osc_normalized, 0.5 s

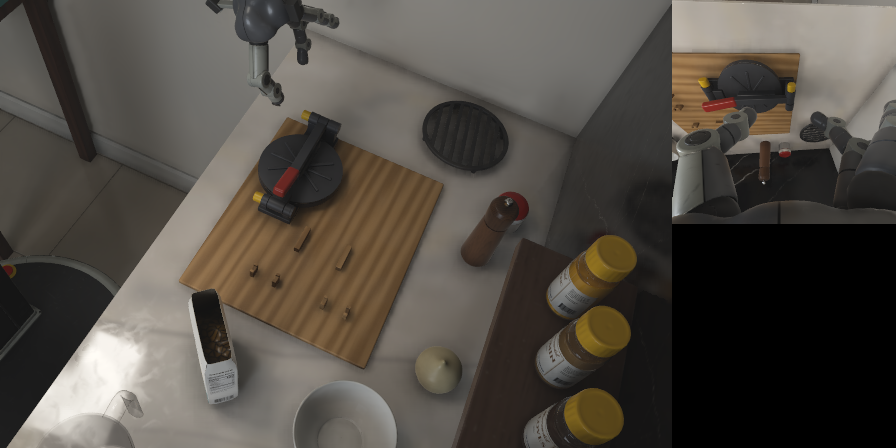R 445 503 182, 34 11 -93, -5 99 10, 74, tips 0 -50 176, 30 125 157, 0 48 178, -30 124 157. Camera 787 -196 962, -14 51 -85, 88 45 12

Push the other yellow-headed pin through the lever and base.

[-0.019, -0.018, 0.049, 0.000, 0.000, 0.000, 0.02, 0.000, 0.000, 0.000, 0.000, 0.000, 0.000, 0.000, 0.000, 0.000, 0.000, 0.000, 0.000]
